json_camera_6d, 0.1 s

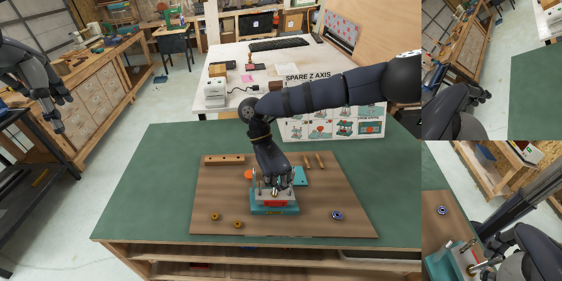R 193 118 583, 13 75 65, 43 55 -72, 16, tips 15 31 125, 24 63 125, 6 62 125, -10 40 66, -21 39 60. L -265 -54 349, 13 75 64, 44 54 -72, 96, tips 15 12 123, 21 -106 124, 4 -106 125, -13 -107 122, -28 -104 102. Base. Camera 646, -13 -75 -64
{"right": {"position": [0.193, 0.118, 0.583], "rotation": [0.895, -0.371, 0.247, 0.426, 0.549, -0.719], "gripper": 0.016, "thumb": [0.015, 0.031, 0.125], "index": [0.024, 0.063, 0.125], "middle": [0.006, 0.062, 0.125], "ring": [-0.010, 0.040, 0.066], "little": [-0.021, 0.039, 0.060]}, "left": {"position": [-0.265, -0.054, 0.349], "rotation": [0.889, -0.378, 0.258, 0.438, 0.538, -0.720], "gripper": 0.096, "thumb": [0.015, 0.012, 0.123], "index": [0.021, -0.106, 0.124], "middle": [0.004, -0.106, 0.125], "ring": [-0.013, -0.107, 0.122], "little": [-0.028, -0.104, 0.102]}, "base": [0.000, 0.000, 0.000]}

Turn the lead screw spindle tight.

{"right": {"position": [0.193, 0.118, 0.583], "rotation": [0.895, -0.370, 0.248, 0.425, 0.542, -0.725], "gripper": 0.010, "thumb": [0.015, 0.037, 0.125], "index": [0.024, 0.059, 0.125], "middle": [0.007, 0.057, 0.125], "ring": [-0.010, 0.040, 0.066], "little": [-0.021, 0.039, 0.059]}, "left": {"position": [-0.265, -0.054, 0.349], "rotation": [0.889, -0.378, 0.258, 0.438, 0.538, -0.720], "gripper": 0.096, "thumb": [0.015, 0.012, 0.123], "index": [0.021, -0.106, 0.124], "middle": [0.004, -0.106, 0.125], "ring": [-0.013, -0.107, 0.122], "little": [-0.028, -0.104, 0.102]}, "base": [0.000, 0.000, 0.000]}
